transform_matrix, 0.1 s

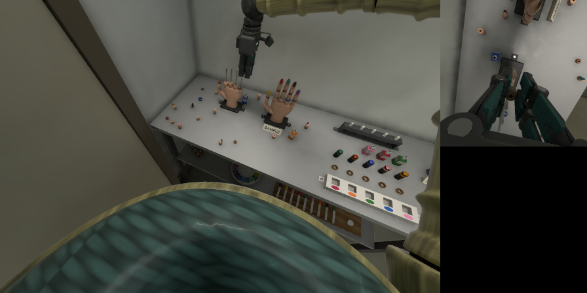R 761 196 977, 0 0 -100, -100 5 0, 16. Camera 115 29 1367, 51 23 -83, 41 -91 0
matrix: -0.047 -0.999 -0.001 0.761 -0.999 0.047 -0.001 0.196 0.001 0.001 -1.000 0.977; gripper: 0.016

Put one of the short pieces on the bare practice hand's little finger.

matrix: -0.047 -0.999 -0.001 0.762 -0.999 0.047 -0.002 0.196 0.002 0.001 -1.000 0.972; gripper: 0.000
